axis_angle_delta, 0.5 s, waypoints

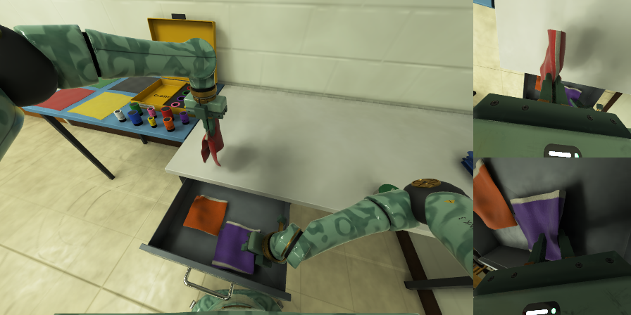R 289 -40 710, 12 44 -89, -23 -86 -46, 24. L 586 87 963, 0 0 -100, -26 -97 0, 4. Base. Head 0 49. Camera 174 0 1300, 66 0 -75, 0 -100 0

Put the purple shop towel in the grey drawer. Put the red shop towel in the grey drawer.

right position: -0.3 -2.5 4.8; rotation: -0.88 0.47 -0.01 1.0; gripper: 3.4
left position: 0.0 0.0 0.0; gripper: 0.3
base: 0.0 0.0 0.0
head: -0.1 0.0
